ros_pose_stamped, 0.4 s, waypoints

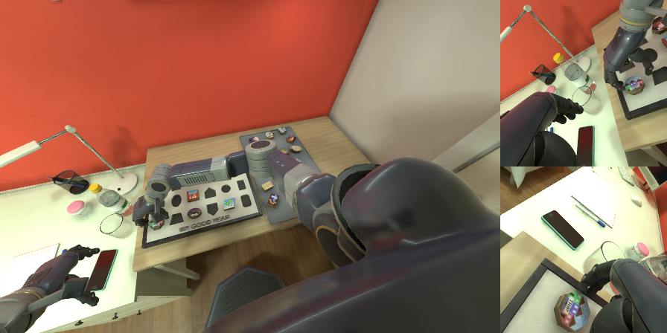R 476 152 53, -1 -3 -100, 24 97 -3, 58, tips 15 10 124, 24 83 126, 7 83 125, -10 42 59, -22 40 54. L 330 273 186, 0 -1 -100, -100 0 0, 96, tips 15 12 123, 21 -106 124, 4 -106 125, -13 -107 122, -28 -104 102. Base. Head -31 52. Camera 98 -36 673, 53 -31 -79, -51 -86 0
right_pose: {position: {x: 0.4757, y: 0.1524, z: 0.0526}, orientation: {x: -0.122, y: -0.992, z: 0.016, w: 0.005}}
right_gripper: {position: 0.0577}
right_thumb: {thumb_x: 0.0151, thumb_y: 0.0101, thumb_z: 0.1242}
right_index: {index_x: 0.0241, index_y: 0.0829, index_z: 0.1256}
right_middle: {middle_x: 0.0066, middle_y: 0.0828, middle_z: 0.1253}
right_ring: {ring_x: -0.0104, ring_y: 0.0416, ring_z: 0.0592}
right_little: {little_x: -0.0222, little_y: 0.0404, little_z: 0.0536}
left_pose: {position: {x: 0.3300, y: 0.2733, z: 0.1861}, orientation: {x: 0.707, y: -0.708, z: 0.003, w: 0.001}}
left_gripper: {position: 0.0960}
left_thumb: {thumb_x: 0.0150, thumb_y: 0.0120, thumb_z: 0.1231}
left_index: {index_x: 0.0211, index_y: -0.1057, index_z: 0.1242}
left_middle: {middle_x: 0.0040, middle_y: -0.1062, middle_z: 0.1253}
left_ring: {ring_x: -0.0125, ring_y: -0.1069, ring_z: 0.1215}
left_little: {little_x: -0.0282, little_y: -0.1044, little_z: 0.1022}
base: {forward: 0.0000, left: 0.0000, turn_left: 0.000}
head: {pan: -0.534, tilt: 0.906}

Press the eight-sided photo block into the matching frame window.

right_pose: {position: {x: 0.4681, y: 0.1273, z: 0.0487}, orientation: {x: -0.123, y: -0.990, z: 0.071, w: 0.010}}
right_gripper: {position: 0.0562}
right_thumb: {thumb_x: 0.0150, thumb_y: 0.0108, thumb_z: 0.1241}
right_index: {index_x: 0.0242, index_y: 0.0824, index_z: 0.1256}
right_middle: {middle_x: 0.0066, middle_y: 0.0834, middle_z: 0.1253}
right_ring: {ring_x: -0.0103, ring_y: 0.0410, ring_z: 0.0643}
right_little: {little_x: -0.0215, little_y: 0.0393, little_z: 0.0582}
left_pose: {position: {x: 0.3300, y: 0.2732, z: 0.1861}, orientation: {x: 0.706, y: -0.708, z: 0.003, w: 0.001}}
base: {forward: -0.0001, left: 0.0000, turn_left: 0.000}
